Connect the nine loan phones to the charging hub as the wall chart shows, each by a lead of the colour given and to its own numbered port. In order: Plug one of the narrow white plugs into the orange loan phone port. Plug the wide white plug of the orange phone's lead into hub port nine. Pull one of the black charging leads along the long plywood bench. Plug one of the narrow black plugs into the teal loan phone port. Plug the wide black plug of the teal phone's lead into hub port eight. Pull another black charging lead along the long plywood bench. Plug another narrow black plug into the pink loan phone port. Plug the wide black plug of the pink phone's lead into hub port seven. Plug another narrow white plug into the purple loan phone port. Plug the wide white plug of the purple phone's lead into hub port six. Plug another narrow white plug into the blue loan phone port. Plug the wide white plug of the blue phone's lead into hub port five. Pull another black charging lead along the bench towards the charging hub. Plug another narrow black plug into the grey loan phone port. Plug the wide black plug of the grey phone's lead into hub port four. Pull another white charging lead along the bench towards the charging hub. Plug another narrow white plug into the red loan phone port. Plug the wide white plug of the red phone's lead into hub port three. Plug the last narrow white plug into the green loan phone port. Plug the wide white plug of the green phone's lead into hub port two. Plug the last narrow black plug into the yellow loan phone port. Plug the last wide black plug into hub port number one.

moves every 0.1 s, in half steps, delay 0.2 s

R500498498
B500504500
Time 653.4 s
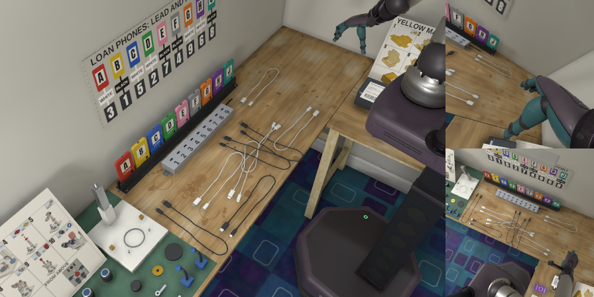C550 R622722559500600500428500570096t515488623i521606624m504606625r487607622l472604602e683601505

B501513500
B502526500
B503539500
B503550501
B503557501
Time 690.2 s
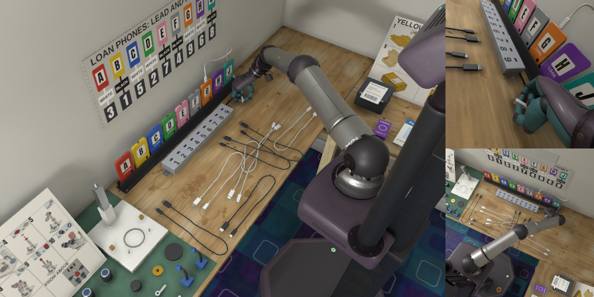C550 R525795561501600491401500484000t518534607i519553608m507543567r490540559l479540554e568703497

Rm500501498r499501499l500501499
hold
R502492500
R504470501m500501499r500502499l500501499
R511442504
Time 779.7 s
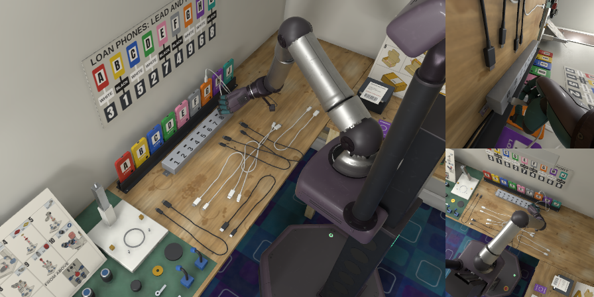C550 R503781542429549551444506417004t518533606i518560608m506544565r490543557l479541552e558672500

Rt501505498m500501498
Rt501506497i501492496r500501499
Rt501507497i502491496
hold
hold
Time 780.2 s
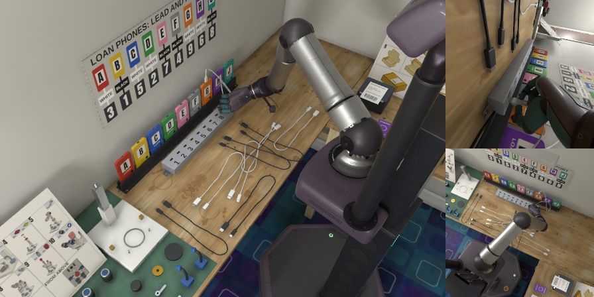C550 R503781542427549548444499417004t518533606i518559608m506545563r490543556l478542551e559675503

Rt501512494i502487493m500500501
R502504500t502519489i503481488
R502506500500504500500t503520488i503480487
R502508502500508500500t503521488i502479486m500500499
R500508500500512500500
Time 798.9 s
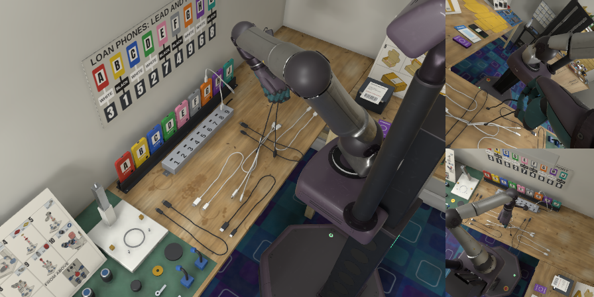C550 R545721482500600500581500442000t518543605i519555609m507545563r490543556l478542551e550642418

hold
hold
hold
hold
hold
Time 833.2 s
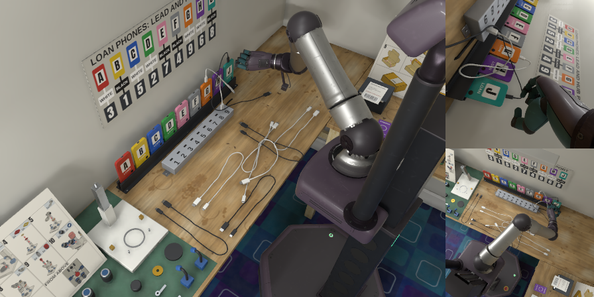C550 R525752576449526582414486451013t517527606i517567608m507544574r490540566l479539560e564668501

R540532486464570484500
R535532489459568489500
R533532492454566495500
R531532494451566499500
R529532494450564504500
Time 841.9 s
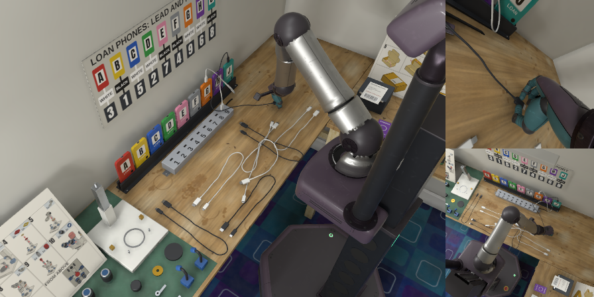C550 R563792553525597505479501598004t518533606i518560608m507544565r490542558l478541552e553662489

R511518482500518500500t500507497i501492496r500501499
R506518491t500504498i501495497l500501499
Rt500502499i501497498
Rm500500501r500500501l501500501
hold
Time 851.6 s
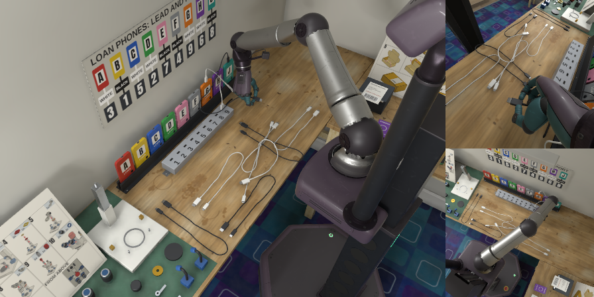C550 R535775543540590517461533414004t518533606i519559608m506545564r490542557l478542552e572674508

R437488467542490569500
R441490471540484570500r500500499
R444494472538478568500
R444496474536474569500
R444500476536474569500
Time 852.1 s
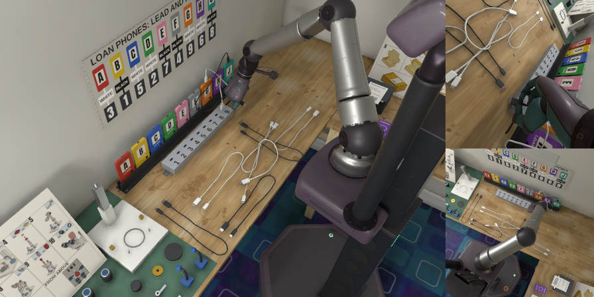C550 R520773537496590543448535422004t518533606i518559608m506545563r490543556l478542551e586657502

R445504478534474569500
R443506480532476569500
R440512485527480564500
R439518491521484555500
R447526498511490539500
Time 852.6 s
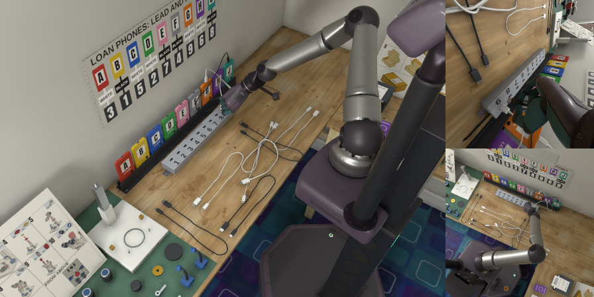C550 R506774533450566556447528420004t518533606i518559608m506545563r490543556l478542551e609670512

R460530502e525624522
R476524503502498510500t501506497i501494497e504574511
Rt501503498i501496498
Rt501502498i501497498m500500501
R500500498500500502500r500500501l500500501
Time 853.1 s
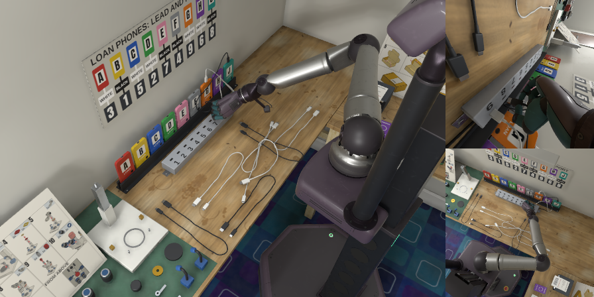C550 R496778533435550557446522419004t518533606i518559608m506545563r490543556l478542551e620699519

Rm500500502
hold
hold
R502502498502500500500
R502506500504500499500
R502508500
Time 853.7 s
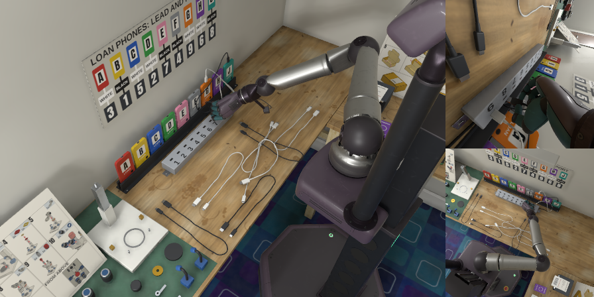C550 R496778533434549557446522419004t519533606i519560608m506545565r490543557l478542552e620701519

R502508500
R500506498
R500504498498500500500
R500502498494500503500
R502500498489500508500
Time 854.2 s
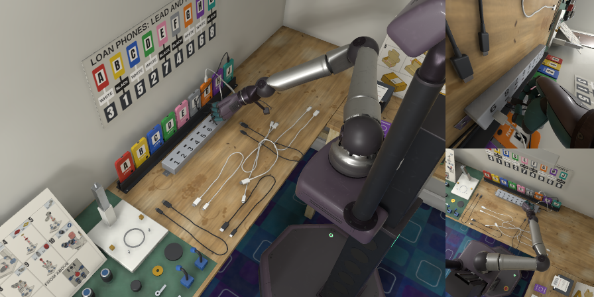C550 R496780533435549558446523419004t519533606i519560608m506545565r490543557l478542552e620702520

R504498501486500511500
R504498501482500514500
R505500503482500514500
R505502503482500514500
R505502505484500513500
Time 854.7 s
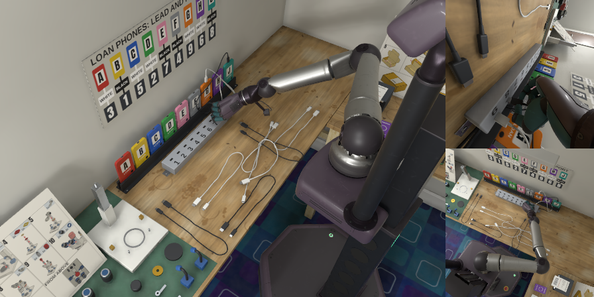C550 R496780533432549554445515418004t519533606i519560608m506545565r490543557l478542552e624710519

R503502506486500511500
R503504504489500508500t499502499i500495498
R502504502491500506500t500503498i501494497m500500499
Rt500504498i501493497r500500499l501500499
Rt500505498
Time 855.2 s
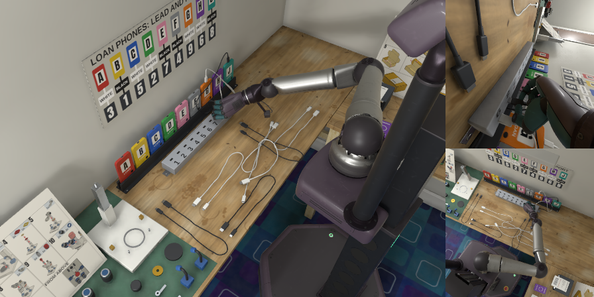C550 R497781534428549549444501417004t518533606i518560608m506545565r490543557l478542552e629722517

Ri502492496m500500499l500500499
Rt501506497i502491496
hold
hold
hold
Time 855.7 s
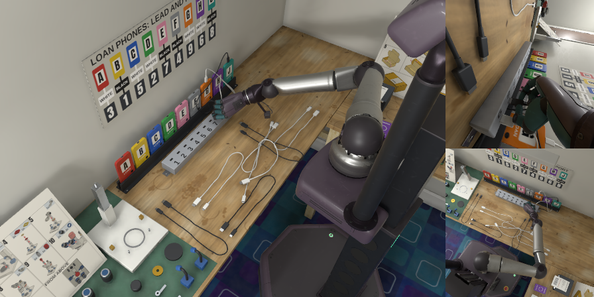C550 R497781534427550548444498417004t517533606i519560608m506545563r490543556l478542551e630724516

hold
Rt502511494i502487492m500500501l501500501
Rt503518490i503481488
R500504500500502500500t503519489i503480486l501500500
R500506502500506500500t503520488i503479486m500500499
R500508502500512500500i504479486
R502510502500516500500
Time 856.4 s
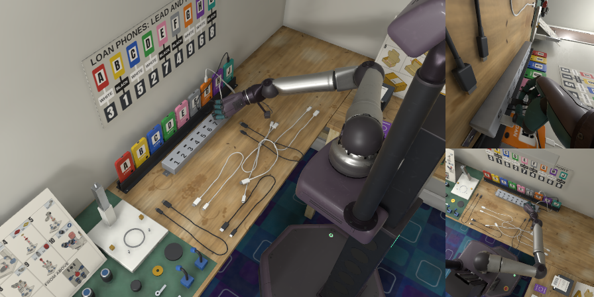C550 R497781534427550548444498417003t517533606i519560608m506545564r490543556l478542552e630724516

Rt504520488
R502508500502506500500
R502508502502494500500
R502510502502486500500
R502510502500486500500
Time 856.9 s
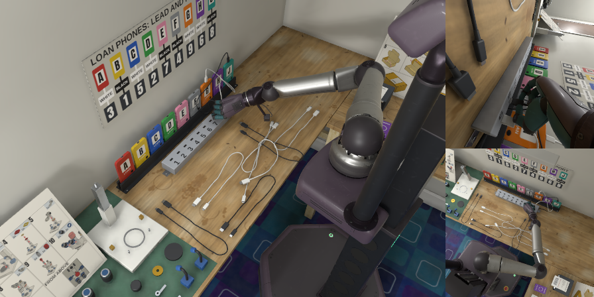C550 R497781534431549553438498422003t517533606i518560608m506545563r490543556l479542551e630723516

hold
hold
hold
hold
R500502498t504516492i504483490
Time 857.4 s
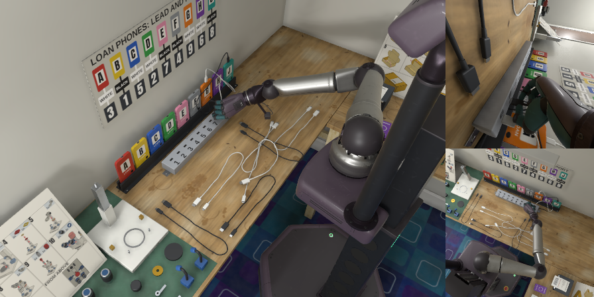C550 R498782534427549548444498418003t517533606i518560608m506545563r490543556l479542551e631725516

R499498496500500500500t501506497i501494497
R499496496t500499500i500501500
R499494496t500497500i500503500
R496488499t500494500i500505500
R494482501500502500500t500493501i499506499m500499505r500499502l500499501
R493478503500518500500t500494501m500498507r500498506l500498505
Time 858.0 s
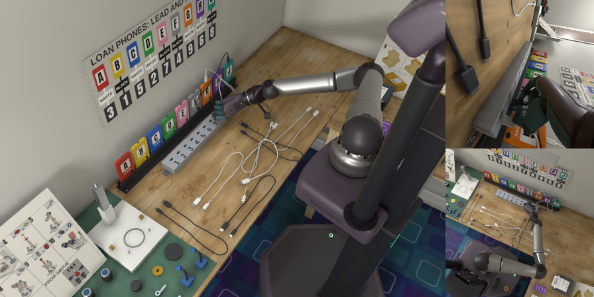C550 R497781534428549548443498418005t517532606i518561609m506545563r490543556l479542551e631725516

R493480503500536500500i499501500m500498507r500499505l500499504
R494484501500552500500t500499500m500500506r500499503l500499503
R498488498498558500500i500499500m500501504r500500502l500500502
R499494496498560500500t500502500m500501503r500500502e454442517
R502496498498558502500t500502500r500500502l500500502
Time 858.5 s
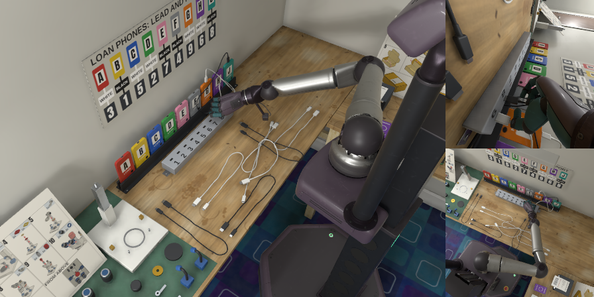C550 R496778535436550559431497427014t517525607i517566608m506542571r490541561l478540555e629718517

R504500497500542500500t500502500r500500502
Rr500500502l500500502
Rl501500501
Rr500499501l501500501
Rr500499501
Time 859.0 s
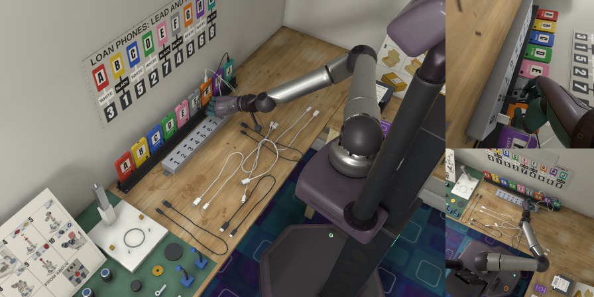C550 R497777535459550576411496454012t517527607i517566608m506543574r490541565l478540558e621710520

Rl500499501
R500498498500500502500t500505500i500495500
R500498500499500504500
R500498500497500507500i500495500
R502498500497500507500i501495500
R502498502497500507500t500501500i501495500
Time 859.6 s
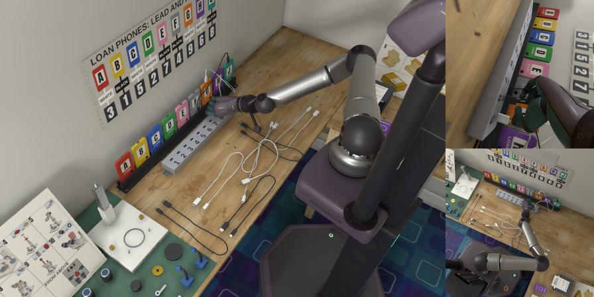C550 R497777535459550577411496455007t517531607i518563608m506543574r490540566l478539560e621711520

R505500503497500507500t500502500
R505502505497500507500t500503500
R505506503t500503500
R504508501t500503500
R504510501t501502498i501495498r500500499l500500499
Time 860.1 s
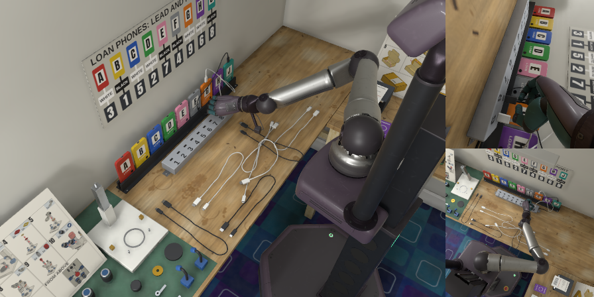C550 R497778536457550575411491456001t517534607i519557608m506543574r490540566l478539560e624716519

R502510500t501506496i501491496m500500497r500500497l501500497
R500514498t502508495i502489494
R500516498t502509495i502490495m500500497r500500497l501501497
R502520498m500500497r500500497l501501497
R504522499t501507496i499494498m500500497r500500497
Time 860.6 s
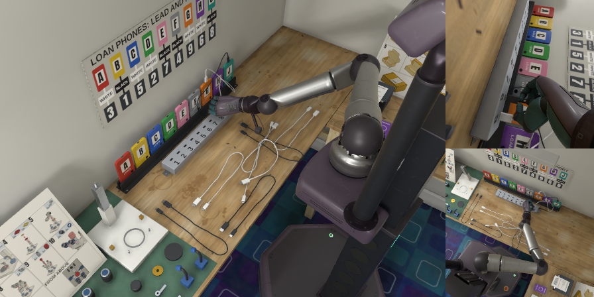C550 R498778536456549575411489456000t517537606i519553606m506543571r490540564l479539557e625718518

R504518499t500503499i498497500m500500497r500500497l500500498
R504512497t500501500i499499501m500500497r500500497l500500498
R502502498t501500501i500499502m500500497r500501498
R502500498t501499501i500500502m500501498l500501499
R502500498m500501500r499502500l500501500
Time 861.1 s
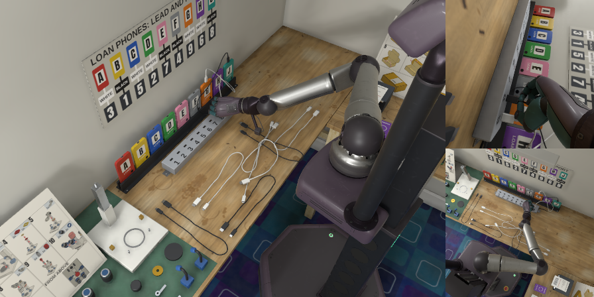C550 R498779536456549575411489456000t517540604i520551605m506544567r491540559l479540554e625719518

R502500498m500500503r499501502l500500502
Rm500500504r500500503
Rm500499504r500500503l500499503
Rt501500500m500500503r500500503
Rm500500503l500500502
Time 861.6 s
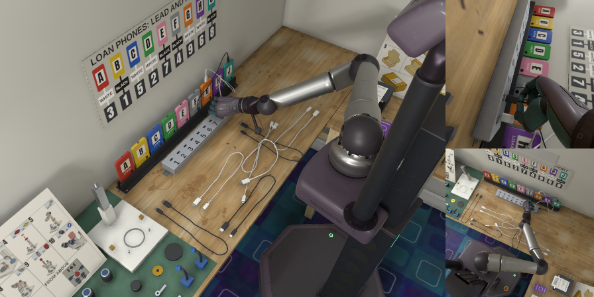C550 R498779536457550575411489456000t517539606i520551606m506544567r490541560l479540554e625718518

Ri500500501
R502500498t501498500i499503501m500500502r500500501l501500502
R502498498t501494500i498509501m500500502r500500502l500500502
Rt501492502i498512501m500500502
Rt500493500i498511500m500500502r500500502l500500501
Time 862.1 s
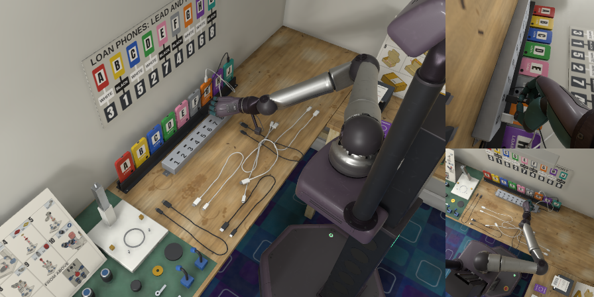C550 R498779536457549575411489456000t517538606i520551607m507543571r490541563l478540557e625718518

R501494496i499508500m499500502r500499501
R501492494t500499499i499506500m499500502r500499501
Ri499505500
R499492496m500500501
hold
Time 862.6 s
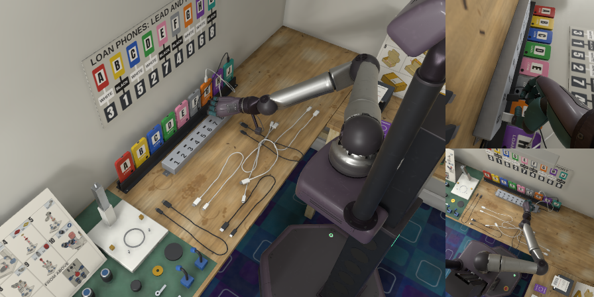C550 R498779536457550575411490456008t517530606i518563608m506544575r490540566l478539559e625718518

hold
R492492489501500496500t500505500i500496500m500500499
R487490484503500493500
R487490484i500495500
R495496493500500500500i501495500
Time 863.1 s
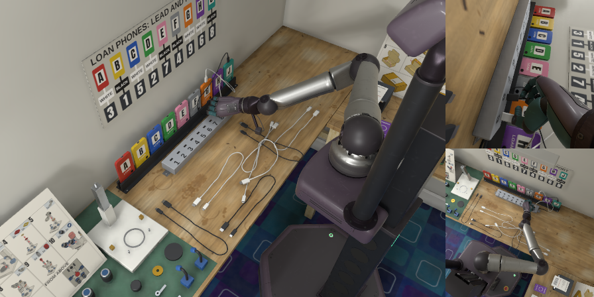C550 R498779536457550575411490456007t517531606i518564608m506544575r490540566l478539559e625717519

R505500507i501495500
R513502516497500507500t500497500i500499500
R513504514t501503498i501495497m500500499r500500499
R507508507t500503500i500499500m501500500r500500501
R502508502t501504498i501495497m500500499r500500499
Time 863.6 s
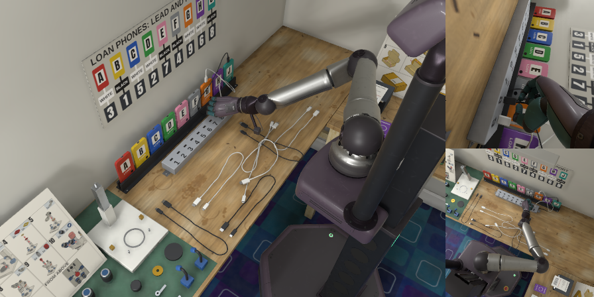C550 R497778536457550576411491455001t517535606i519557608m506544574r490540566l478539559e623715519

R502510500t501510495i502489494m500500497r500500497l501500498
R502512498t502511494i502487493e502518498
R502514498t501506497i501492497m500500497r500500497l501500497e502518498
R502516498t501505498i501494498m500500497r500500497e500518498
Rt501502500i501495499m500500497l500500498e500514498
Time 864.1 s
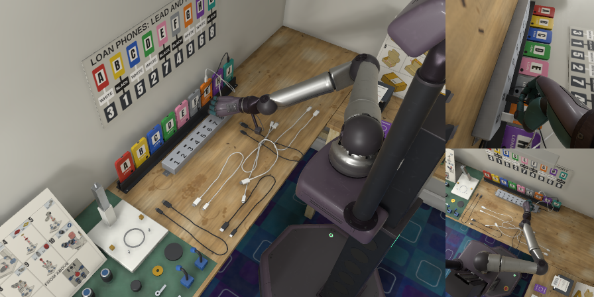C550 R498779537456549575411489455000t517540603i520552605m506544571r490540563l479540558e625718518

R502506500t501501501i500497500m500500497r500500497l500500498
R502500500t501500501m500500497l500500498
R502498500t501499501i500498500m500500497r500501498l500501498
Rt501499501m500501499
Rt501499501i500499500m500500501r500502500l500501500
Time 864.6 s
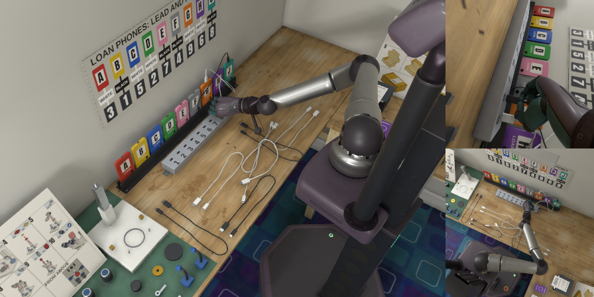C550 R497779537456550575411489455000t517540604i519552607m506544567r490540560l479540554e625719518

Rt501499501m500500503r500501502l500500502
Ri500499500m500499504r500500503l500499503
Rt501499501m500500504r500499503
Rt501498501i500501500m500500502
R502498500t500495502i499505501m500500502r500500502l500500502
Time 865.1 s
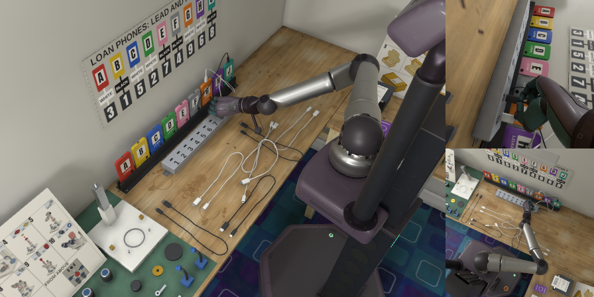C550 R498779537456550575411489455000t517539605i519553607m506544568r490541560l478540555e625718518

Rt501492502i499509500m500500502
Rt501491503i499510500m500500502r500500502
R502496498t500494501i499508499m500500502r500500502l500500502
R502494498t500497499i500503500m500500502
Rt500499499m500500502r500500502
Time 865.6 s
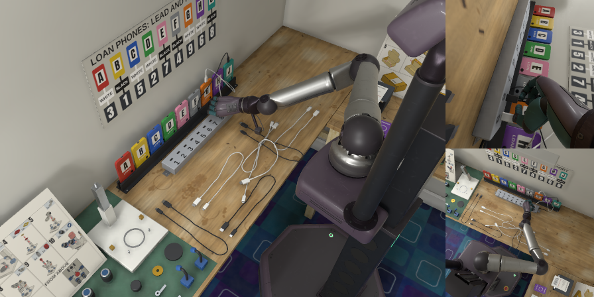C550 R498779537457550575411489456005t518532607i518561608m507543572r490541564l478540558e625718518

R500496498t500500499l501499501
hold
hold
R502498498
R503496495t500499500i499501500
R511490482498500498500
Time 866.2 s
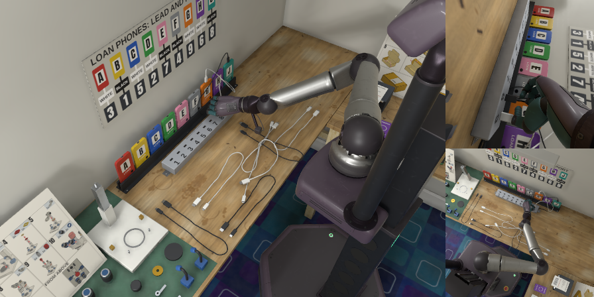C550 R498779537456549575411489455008t517530606i518564608m507543574r491540566l479539560e625718518

R521482463495502497500e508472498
R535474440486502490500
R548474422473504485500
R556484408456506474500
R559498403443508466500
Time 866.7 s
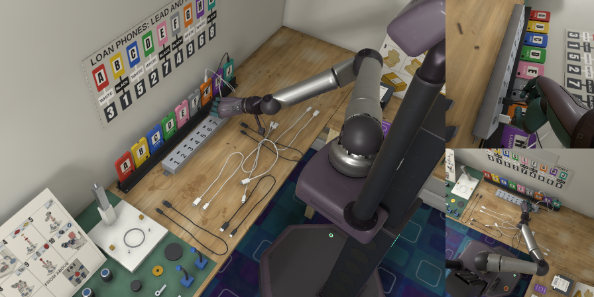C550 R501776530458554573411490456010t518529606i517565608m507543574r491540566l479539560e626713518

R558512407434510462500e442330474
R555522416427510461500
R549530425426512463500
R544532432426514465500
R539534440427514467500
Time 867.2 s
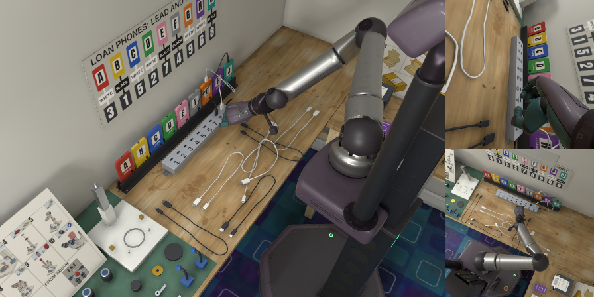C550 R514779511478586545407495465010t518529606i517565608m507543574r491540566l479539560e619682515

R535532448431514470500
R524520465449512479500
hold
hold
hold
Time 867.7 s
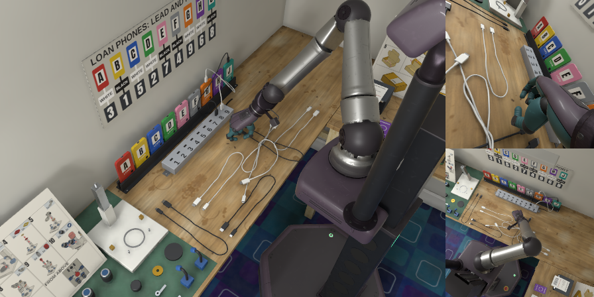C550 R521786499499600503403500475010t518529606i517565608m507543574r491540566l479539560e599662508

hold
hold
R515488493500498500500t500502499i500498499
R532476488500492500500t500504498i501496498m500500498r499500498l500501498
R561470478500472500500t500501500i500498500m499500500r499500500l500500499
R584472470500452500500t500503499i500497499m500500499r500500498l500500499
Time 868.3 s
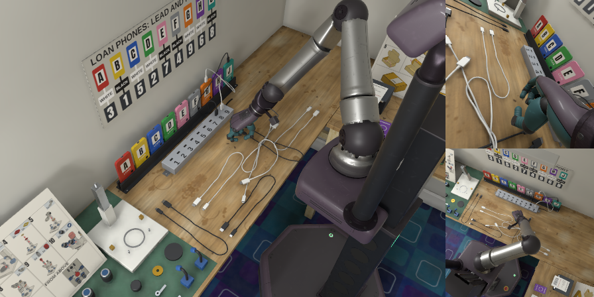C550 R522786498500600500403500475009t518529606i517565608m507543574r491540566l479539560e597661506

R601480462500434500500t500499501i500501501m500500501r500500501l500500501e518460468
R608488459500424500500
R610494458500418500500
R610500458498416498500
R608506459498416498500
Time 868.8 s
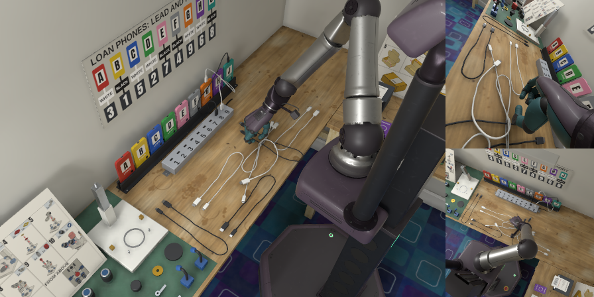C550 R538781492500600501416500446006t518531606i518563607m506543574r490540566l479539559e602653500

R608514459500416498500
R603524462500418498500
R595532463500424498500
R574542472498440498500e476526523
R551548480500460498500
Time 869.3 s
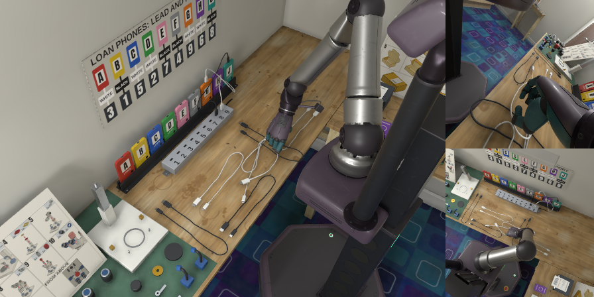C550 R559783484499600501459500409007t517531606i518563608m506543574r490540566l478539560e603652499

R528538488
R513522493500492500500
hold
hold
hold
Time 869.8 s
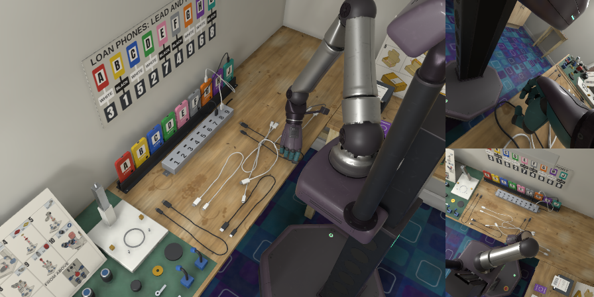C550 R570790480500600500486500401007t517531606i518563608m506543574r490540566l478539560e600657503

R500498500
R500506502
R500518502
R502528502
R502528502
R502524500
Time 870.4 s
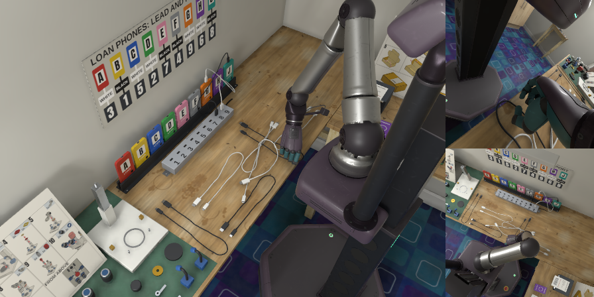C550 R570792481500600500486500401007t517531606i518563608m506543574r490540566l478539560e600658504

R502518500
R502514498
hold
hold
hold
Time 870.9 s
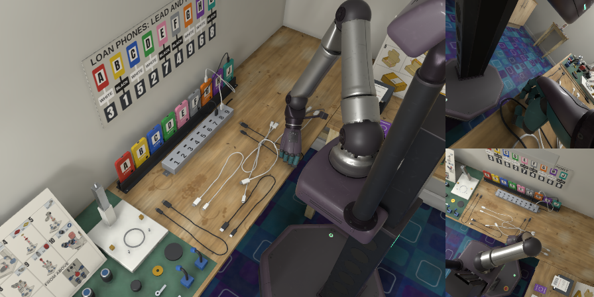C550 R570797481500600500486500401007t517531606i518563608m506543574r490540566l478539560e599662507

hold
Ri499501501
hold
R500502500
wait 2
Rt500505501i500496501
hold
Rt500504500i501495500
R502502500i501495500
Rt500501500i501495500
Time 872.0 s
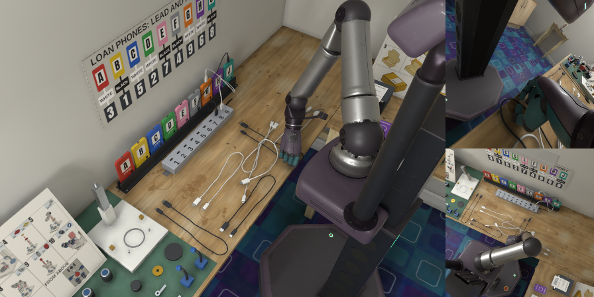C550 R570797481500600499486499401002t518535607i518560608m506543574r490540566l478539560e599663508

Rt500501500i500496501
Rt500497500i500496501
Ri500496500
Rt500502499i500498499
Rt501508497i501495497m500500498r500500498l501500498
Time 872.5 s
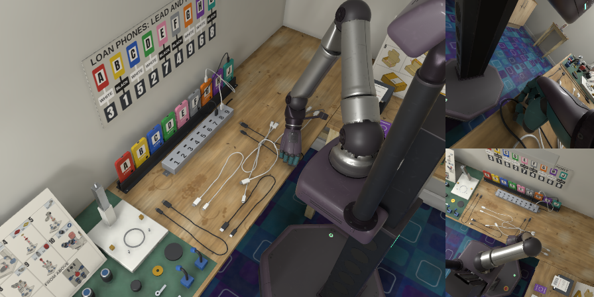C550 R570797481500600499486499401000t517535606i519554608m506543574r490540566l478539560e599663508

Rt502513494i502492494m500500497r500500497l501500497
Rt501511494i502491494m500500497r500500497
Rt501511495i502491495m500500497r500500497l501500497
R502496498t501511494m500500497r500500497
R502490498i502490495m500500497l500500498
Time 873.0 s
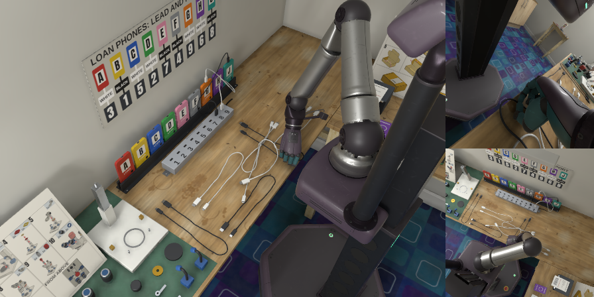C550 R570797481500600500486500401000t518539605i519552606m507543571r490540563l479539557e599663508

R500480498t501511494m500500497r500500497l500500498
R500474498t501512493m500500497l500500498
R502478500i502489493m500500497r500501497l500501498
Rt502513493m500500497l500501498
Rm500501498r500501498
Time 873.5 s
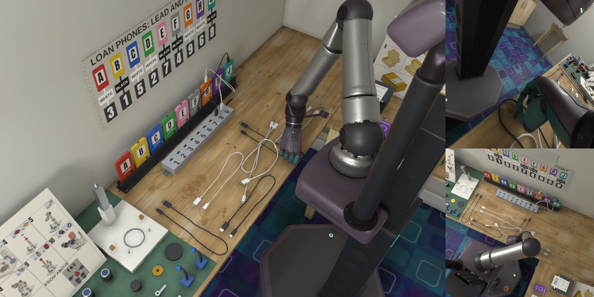C550 R570794481500600500486500401000t518539606i519551607m507543566r490540559l479539553e600661506

R502498498r500501499l500501499
Ri502488492m500501499l500501499
Rr499501499l500501499
Rr499501499
R500486498t502513492r500501499
R500464500
R500436500r500501500
